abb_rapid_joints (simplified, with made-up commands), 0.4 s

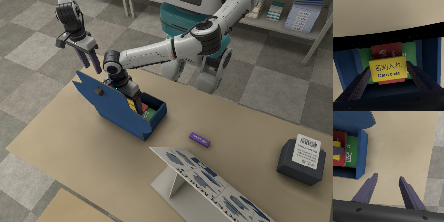R joints 102 42 -102 93 -81 85 -132, 501 -221 138, 1 0 -100, 2 -100 0, 60. L joints 93 2 -105 58 -80 80 -124, 548 7 65, -1 0 -100, 3 -100 0, 97. Torso joints 342. Base. Camera 874 469 823, -43 -35 -83, -56 83 -6
T_ROB_R: MoveAbsJ [102.4,42.3,-102.2,92.7,-81.2,85.5,-132.0], v10, fine, tool0;
T_ROB_R: g_MoveTo 60.0;
T_ROB_L: MoveAbsJ [92.7,2.3,-104.6,57.6,-79.6,79.7,-124.1], v10, fine, tool0;
T_ROB_L: g_MoveTo 97.3;
Set_torso [342.3];
Set_base [0.0,0.0,0.0];

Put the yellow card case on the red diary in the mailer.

T_ROB_L: MoveAbsJ [90.1,1.9,-105.8,57.2,-81.3,77.0,-123.9], v80, fine, tool0;
T_ROB_L: g_MoveTo 112.3;
